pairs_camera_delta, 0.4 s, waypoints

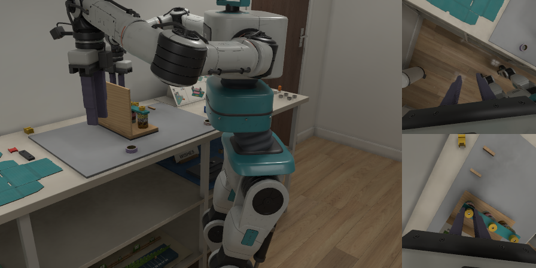R -359 -155 1541, -2 93 38, 94 15 -32, 24. L -254 -43 868, -1 93 37, 16 -37 92, 44. Base. Camera 1359, 2 -93 -38

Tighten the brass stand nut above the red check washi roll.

R: position x=+0 y=+0 z=+0 grip=+20 | L: position x=+0 y=+0 z=+0 | base forward=+0 left=+0 turn_left=+0.0
